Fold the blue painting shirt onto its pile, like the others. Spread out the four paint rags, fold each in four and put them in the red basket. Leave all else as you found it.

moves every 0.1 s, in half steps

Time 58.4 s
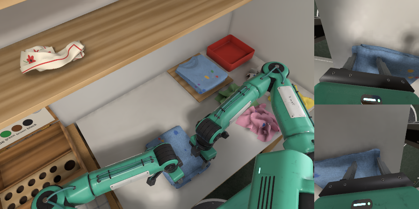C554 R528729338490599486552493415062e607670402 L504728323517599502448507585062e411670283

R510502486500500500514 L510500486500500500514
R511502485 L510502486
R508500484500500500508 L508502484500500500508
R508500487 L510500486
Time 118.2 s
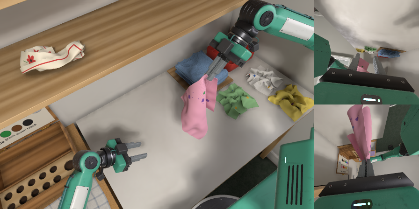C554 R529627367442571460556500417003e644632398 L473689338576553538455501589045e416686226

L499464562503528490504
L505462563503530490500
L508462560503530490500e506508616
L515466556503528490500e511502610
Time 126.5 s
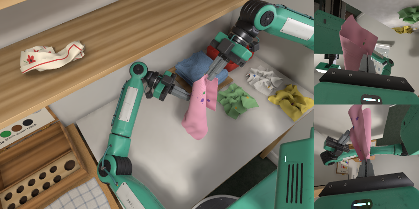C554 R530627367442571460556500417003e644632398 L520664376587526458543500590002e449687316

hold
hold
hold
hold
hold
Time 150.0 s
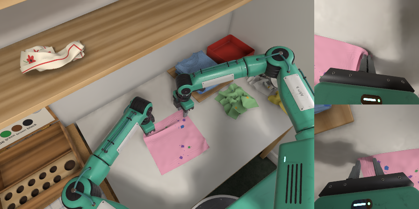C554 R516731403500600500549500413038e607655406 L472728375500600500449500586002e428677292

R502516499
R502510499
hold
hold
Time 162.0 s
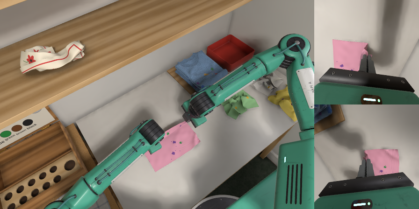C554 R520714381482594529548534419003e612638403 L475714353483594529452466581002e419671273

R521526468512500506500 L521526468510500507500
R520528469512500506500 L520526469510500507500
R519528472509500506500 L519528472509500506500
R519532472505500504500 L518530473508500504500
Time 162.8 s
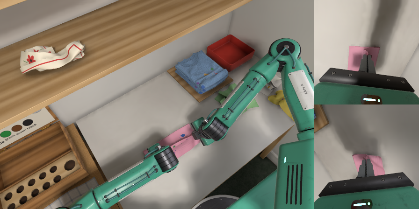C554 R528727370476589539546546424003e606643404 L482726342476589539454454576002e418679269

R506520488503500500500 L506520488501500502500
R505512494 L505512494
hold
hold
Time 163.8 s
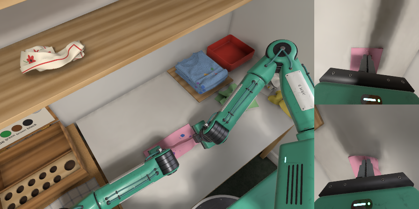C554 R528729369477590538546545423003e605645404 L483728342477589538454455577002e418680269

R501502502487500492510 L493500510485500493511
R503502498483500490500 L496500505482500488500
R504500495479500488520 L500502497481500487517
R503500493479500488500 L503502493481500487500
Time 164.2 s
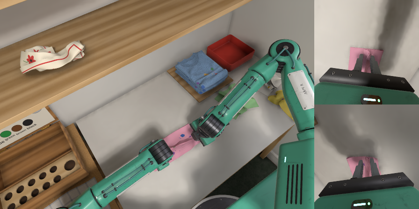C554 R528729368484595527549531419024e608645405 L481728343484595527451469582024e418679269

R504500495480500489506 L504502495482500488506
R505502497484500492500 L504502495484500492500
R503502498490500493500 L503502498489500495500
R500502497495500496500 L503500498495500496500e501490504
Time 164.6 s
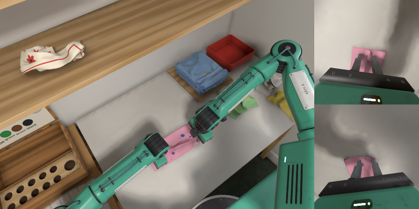C554 R529729368491598516550518416030e610646405 L482728342490598516450482584030e418678271

hold
hold
hold
R500494503497500500497 L498496501497500500497
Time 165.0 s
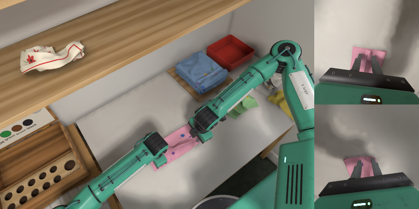C554 R529729368491599515551517415030e609646405 L482728342491599515449483584030e418677271

R498488504496500498500 L498488504496500498500
R493482507492500496493 L496482508492500496493
R490480510490500493488 L494482512488500494488
R486486515487500492500 L491486519487500492500
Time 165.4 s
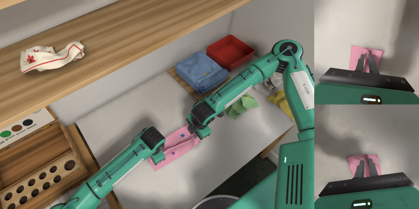C554 R527726369495599509551511415015e610646405 L481725344495599509449489585015e419676272

R483496517487500492493e493502500 L487494524488500494493
R481504521488500494500e487506499 L484502529488500494500
R481506521488500494494 L485508530488500494494
R486510515488500494500 L487510524490500493500
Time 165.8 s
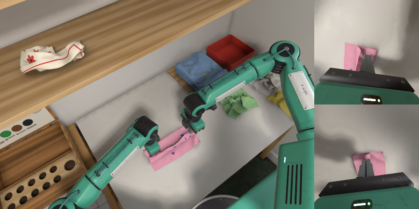C554 R523725374500600500551500414002e608647405 L477725350500600500449500586000e420676277

R491514509491500494500 L492514516491500494500
R495520503 L497520507
R500526500 L501526502
R502526499 L500526497
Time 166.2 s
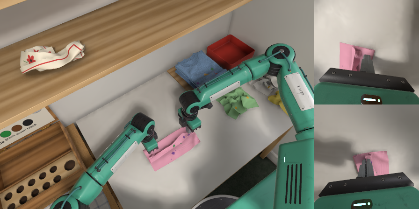C554 R521729375503600496551495414002e606651406 L476728352503600496449505586000e421678278

R503522498500500500510 L500522497500500500514
R507514495 L505512494
R509508491500500500521 L509504489500500500529
R509506489 L510504486
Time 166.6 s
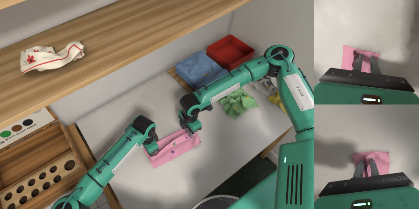C554 R522732374503600495551495414021e606652406 L477731351503600496449505586023e421679278

R508504487500500500512 L508504484500500500514
R510504486 L510504483
R508504487500500500511 L510504483500500500514
R509502489 L510504483
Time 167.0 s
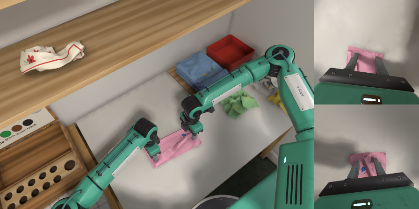C554 R524732372503600496551495414046e606652406 L479730348502600496449504586057e420679276

R509504489500500500511e499492498 L510504483499500498514
R510502486 L510504483
R510502486500500500512 L510504483497498500514
R508502487 L510504483
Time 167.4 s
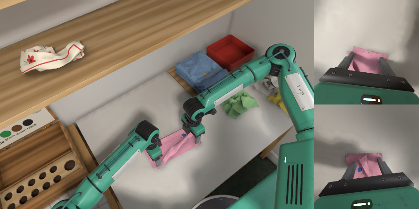C554 R525731369502600496551495414069e607651406 L480730345503600496449505586086e420679275

R509504489499500498511 L510504483498500501515
R508502487 L510504483
R508502487 L510504483499500498500
R506496491 L506498488
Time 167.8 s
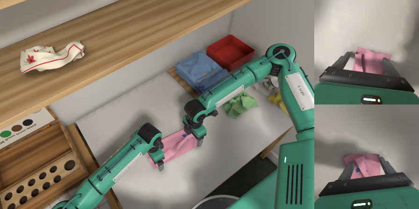C554 R526731367503600496551495414080e607650406 L482730342502600496449504586101e420679274

R504490495 L504490495
R503480498 L503480498e501484504
R502472499 L503472498e501480504
R502470499 L502468499e499478506
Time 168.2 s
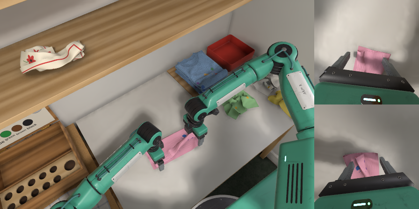C554 R527728367503600496551495414080e607648405 L482727341503600496449505586101e419677274

R502472499e504486495 L502472499
R502476499 L502476499
R502480499 L502480499
hold
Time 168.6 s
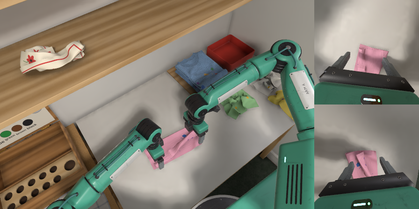C554 R527722366503600495551494414080e609645405 L483721341503600496449505586101e419674274

hold
hold
hold
R498502501501500502496 L504502495501500502491
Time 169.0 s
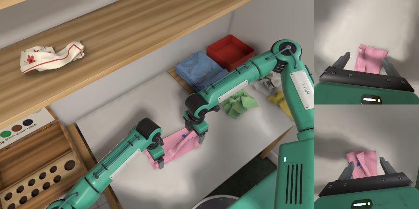C554 R527722367503600495551494414080e609645405 L482721341503600495449505586101e419673274

R493502505501502502487 L509504491501502502472
R490504507504504502500 L511508487503504500500
R487506509504504502490 L511512485504504502479
R487510509504504502500 L511514485504506502500
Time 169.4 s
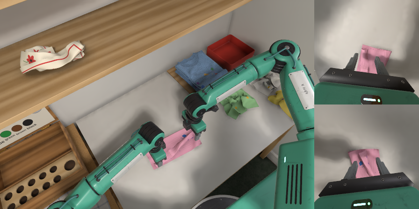C554 R524722369502600498549497413057e607645405 L485722339501600498451502587051e419674274

R491514509504506502493 L512518486504506502486
R495516506504506502500 L507522490504504502500
R497518502504504502500 L504522495503504500500
R500524500 L502522499501502502500
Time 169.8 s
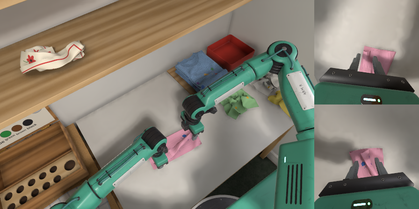C554 R523726370500600500546500411050e606647405 L486726337500600500454500589038e419676273

R502528499 L502524499
R502524499 L502522499
R502518499 L502516499
L500508497
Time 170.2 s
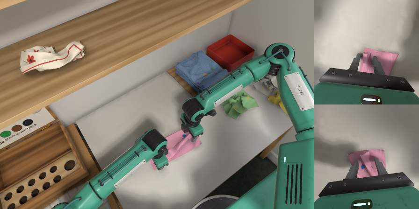C554 R523730370500600500546500411050e605649405 L486730337500600500454500589038e419678273

L502504499
R502502499
R502502499500500500484 L502502499500500500489
hold
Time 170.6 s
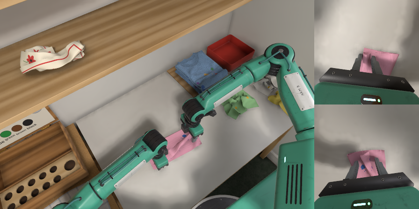C554 R523730370500600500546500411041e605650405 L486731337500600500454500589027e419679273

L502500499
hold
R502502499500500500484 L502500499500500500489
hold
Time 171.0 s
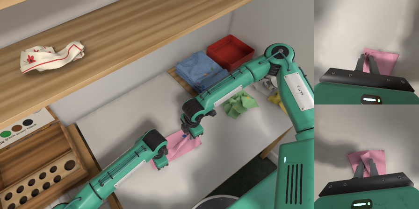C554 R523730370500600500546500411018e605650405 L486730337500600500454500589016e419679273

hold
R502500499
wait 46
R502502499500500500491 L502502499500500500492
R502502499500500500491 L502502499500500500492
R502502499500500500491 L502502499500500500493
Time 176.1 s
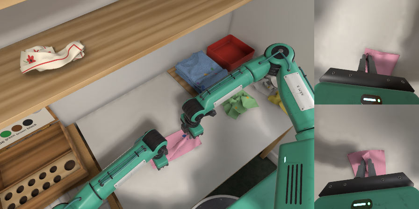C554 R523730370500600500546500411008e605650405 L486730337500600500454500589007e419679272

R502500499500500500495
L502500499500500500495
R502502499
hold
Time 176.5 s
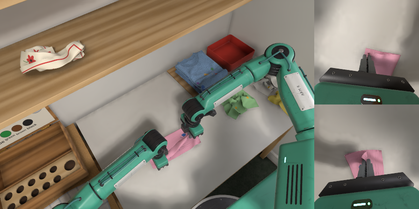C554 R523730370501600500546500411003e605650405 L486730337500600500454500589003e419679272

hold
R501496502501500502500 L500492503503500500500
R501488502502500503500e502484496 L496482508504500502500
R500476503505500504500 L495470513505500504500
R499468506507500503500 L493462517505500504500
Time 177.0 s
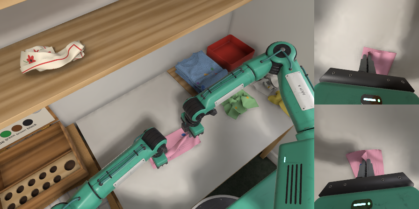C554 R523727370499600502546502411003e606647405 L485727339499600502454498589003e419677273

R498464511508500504500 L489456522507500503500
R495464513508500504500 L485456528508500504500
R493464515508500504500 L485458530508500504500
R493464517508500504500 L485462530509500506500
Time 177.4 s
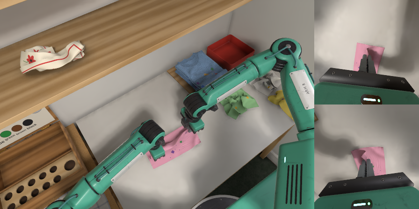C554 R522719373496600507546508412003e607642404 L482717344496600507454492588003e419672274

R491464521509500506500 L483464534509500506500
R490466524511500505500 L481464538512500506500
R488468528512498506500e505476494 L478464542512498506500
R486470532512498506500e505478494 L478468542512498506500
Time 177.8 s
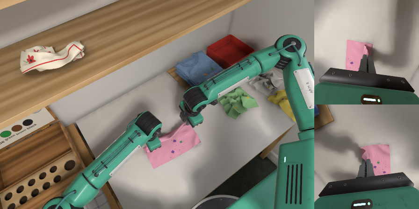C554 R519712378492599515546516413003e609638403 L477709353492599514454484587003e420668276

R484476536512498506500e501484494 L478474545512498506500
R482484537511498505500 L478486545512498506500
R483498534508498504500 L478500542508498504500
R483510534 L477512541
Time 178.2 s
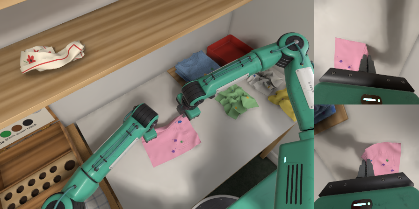C554 R515708386489597521547524415003e609636402 L472706362488597521453476585003e421667279

R483522534502500503500 L479522539504500502500
R481528535504500502500 L479530539504498502500e506508515
R481534535504498502500 L481536538504498502500e506508515
R481536535e486522505 L481536538
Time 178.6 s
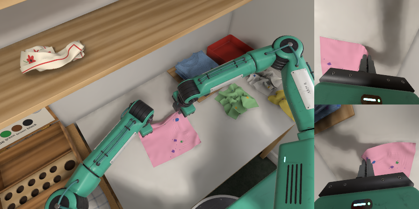C554 R511714394488596523547526416003e607640403 L468711371487596523453474584003e422669282

R483536534e485516503 L479538537
R483534534e485518503 L480536534501498502500
R483534532500498500500 L483540532500498500500
R484534533 L483538532499498498500
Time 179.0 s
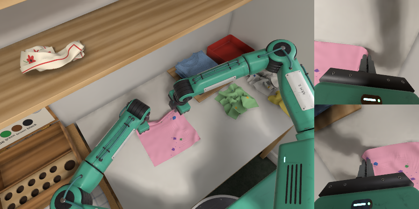C554 R507720401487596523547526416003e603645404 L464718378487596523452473584003e424672286

R485534530497498500500 L485536530499498498500
R487532526 L488534525
R489526520 L491528519498498501500
R492518513500500500500 L494520512
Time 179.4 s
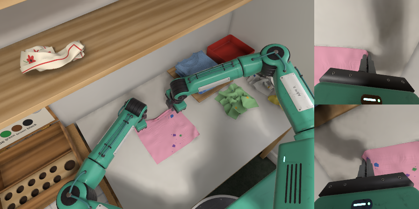C554 R504728408487597521549525416003e601650405 L460727385487597521451475584003e426676289

R497510507 L497510507500500500500
L500504500
R502500499
hold
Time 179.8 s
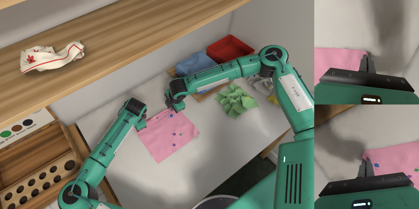C554 R503729409488597521549524416003e600651405 L460728385488597521451475584003e426677290

R502502499500498500500 L502502499
R500506500496498498500 L500506500496498498500
R500510500492498496510 L500510500492498496510
R498510501491498494506 L500510503491498494506
